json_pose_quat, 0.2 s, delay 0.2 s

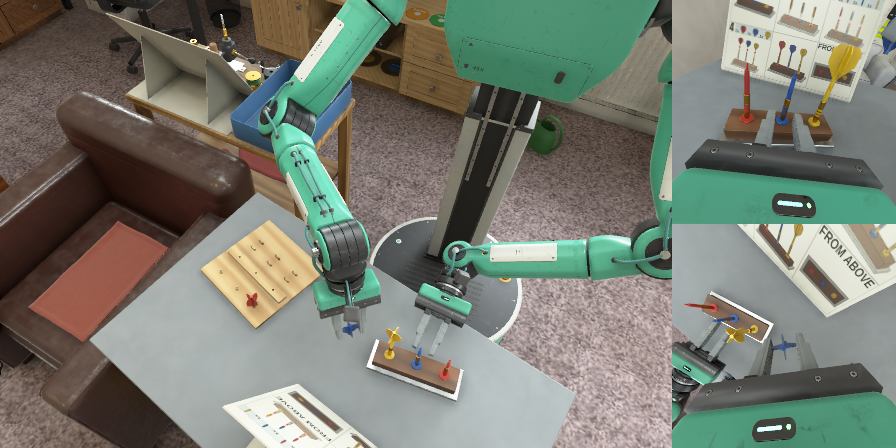R 636 -144 182, 21 17 -96, 63 -77 0, 33. L 561 -3 63, 96 -9 -26, -10 -100 0, 26. Base. Camera 992 -23 1012, -55 -23 -80, -39 92 0
{"right": {"position": [0.636, -0.144, 0.182], "rotation": [0.047, -0.933, -0.334, -0.129], "gripper": 0.033}, "left": {"position": [0.561, -0.003, 0.063], "rotation": [0.027, 0.793, -0.040, 0.607], "gripper": 0.026}, "base": [0.000, 0.000, 0.000]}

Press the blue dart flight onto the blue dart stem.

{"right": {"position": [0.632, -0.039, 0.205], "rotation": [0.083, -0.852, -0.501, -0.131], "gripper": 0.024}, "left": {"position": [0.562, -0.002, 0.063], "rotation": [0.028, 0.793, -0.039, 0.607]}}
